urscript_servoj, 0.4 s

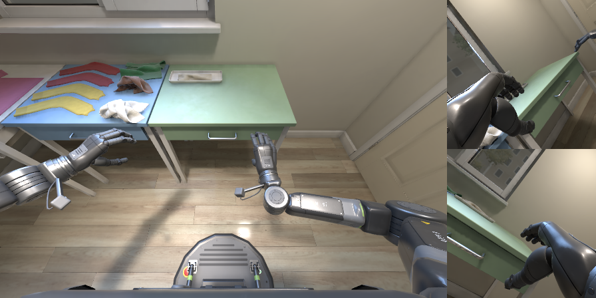R joints 43 44 -85 119 -51 -73 99, 486 -119 787, 78 6 -62, 62 5 78, 89, tips 15 -5 125, 21 99 125, 4 98 125, -12 99 122, -28 99 105. L joints 80 96 -105 117 33 24 38, 422 317 863, 51 -44 -74, -57 47 -67, 59, tips 15 -10 125, 21 -84 125, 4 -84 125, -13 -85 121, -27 -87 109. Torso joints 215. Base. Head 0 48. Camera 127 1 1290, 58 0 -82, 0 -100 0
servoj([0.7502, 0.7736, -1.4774, 2.0792, -0.8881, -1.2672, 1.7362]) # right
rq_move(18) # right
set_thumb([0.015, -0.005, 0.125]) # right
set_index([0.021, 0.099, 0.125]) # right
set_middle([0.004, 0.098, 0.125]) # right
set_ring([-0.012, 0.099, 0.122]) # right
set_little([-0.028, 0.099, 0.105]) # right
servoj([1.3902, 1.6830, -1.8310, 2.0430, 0.5798, 0.4117, 0.6567]) # left
rq_move(99) # left
set_thumb([0.015, -0.010, 0.125]) # left
set_index([0.021, -0.084, 0.125]) # left
set_middle([0.004, -0.084, 0.125]) # left
set_ring([-0.013, -0.085, 0.121]) # left
set_little([-0.027, -0.087, 0.109]) # left
set_torso([0.215])
set_base([0.000, 0.000, 0.0000])
set_head([0.0000, 0.8368])

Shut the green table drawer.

servoj([0.7641, 1.0211, -1.4776, 2.2749, -0.8373, -1.2024, 1.7716]) # right
rq_move(1) # right
set_thumb([0.015, -0.009, 0.125]) # right
set_index([0.021, 0.103, 0.125]) # right
set_middle([0.004, 0.102, 0.125]) # right
set_ring([-0.012, 0.103, 0.122]) # right
set_little([-0.028, 0.102, 0.104]) # right
servoj([1.3900, 1.6836, -1.8304, 2.0430, 0.5787, 0.4115, 0.6579]) # left
rq_move(98) # left
set_base([0.000, 0.000, 0.0001])
set_head([-0.0021, 0.8370])
